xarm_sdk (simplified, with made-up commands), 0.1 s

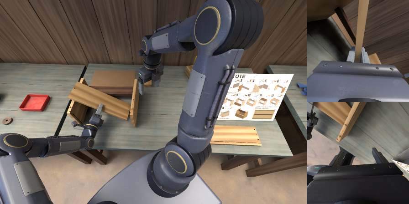R 399 -306 284, -5 14 -99, 3 -99 -14, 88. L 584 -73 98, 70 -72 -2, -35 -37 86, 16. Base. Head -38 56. Camera 30 -44 831, 44 -34 -83, -61 -79 0
right.set_servo_cartesian([399.1, -305.7, 283.6, -172.1, 2.4, 1.9])
right.set_gripper_position(679)
left.set_servo_cartesian([584.5, -72.9, 97.6, 91.6, -30.7, 43.3])
left.set_gripper_position(127)
base.move(0.0, 0.0, 0.0)
head.move(-37.5, 56.0)

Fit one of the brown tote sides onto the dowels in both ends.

right.set_servo_cartesian([399.2, -305.6, 283.6, -172.1, 2.4, 1.9])
left.set_servo_cartesian([584.4, -72.8, 97.5, 91.5, -30.7, 43.4])
left.set_gripper_position(1)
base.move(-0.1, 0.1, 0.0)
head.move(-37.4, 56.0)
